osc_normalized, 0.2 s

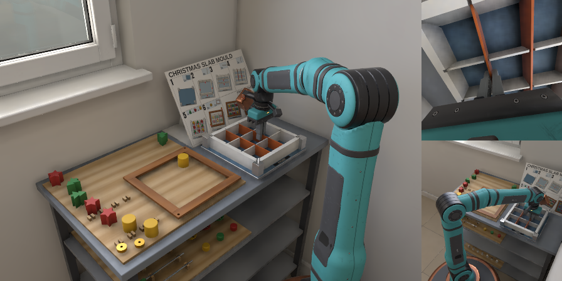R 400 -470 46, -1 0 -100, 41 91 0, 5. Camera 114 743 753, 32 -80 -51, -93 -38 1

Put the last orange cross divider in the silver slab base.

[0.000, -0.001, -0.002, 0.003, 0.004, 0.002, 0.69]
